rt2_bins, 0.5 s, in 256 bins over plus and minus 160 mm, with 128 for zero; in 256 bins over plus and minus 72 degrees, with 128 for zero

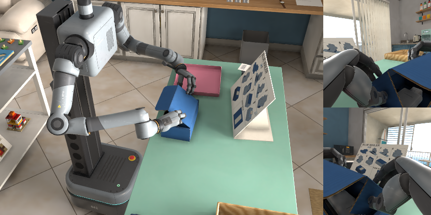R 511 -124 907, 8 74 -67, 80 35 49, 28, tips 17 26 123, 26 69 124, 6 71 124, -13 40 60. L 505 86 908, 13 -73 -67, -82 30 -49, 33, tips 17 -20 123, 26 -70 124, 6 -69 124, -13 -41 62. Base. Camera 822 -1305 1985, -24 73 -64, 96 29 -2

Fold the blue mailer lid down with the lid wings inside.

0 128 128 127 128 127 128 170 128 124 128 128 130 129 128 131 129 128 129 129 127 128 127 127 127 129 180 127 129 128 128 129 129 128 129 129 128 129 129 128 128 128
